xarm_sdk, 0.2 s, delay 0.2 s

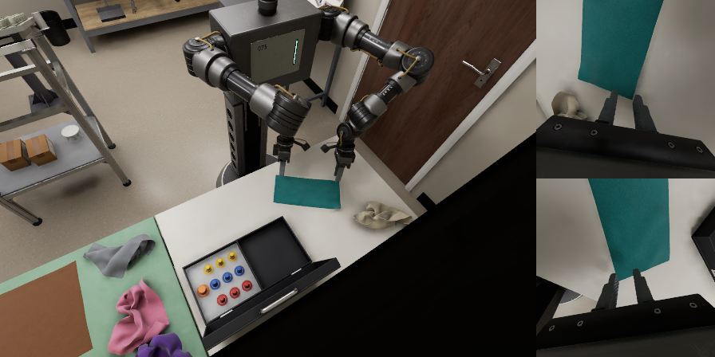R 371 -86 886, 31 -21 -93, 77 -53 37, 26. L 503 107 886, 30 -21 -93, -77 52 -37, 27. Base. Camera 896 -499 1835, -46 30 -84, 49 87 5
right.set_servo_cartesian([371.2, -86.4, 886.0, 158.3, -0.2, 55.6])
right.set_gripper_position(204)
left.set_servo_cartesian([503.5, 107.5, 886.3, -158.4, 0.0, -124.3])
left.set_gripper_position(212)
base.move(0.0, 0.0, 0.0)

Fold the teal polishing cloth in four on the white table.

right.set_servo_cartesian([384.5, -90.2, 906.4, 162.5, 0.1, 61.2])
right.set_gripper_position(259)
left.set_servo_cartesian([493.0, 108.0, 909.0, -163.1, 0.0, -117.2])
left.set_gripper_position(266)
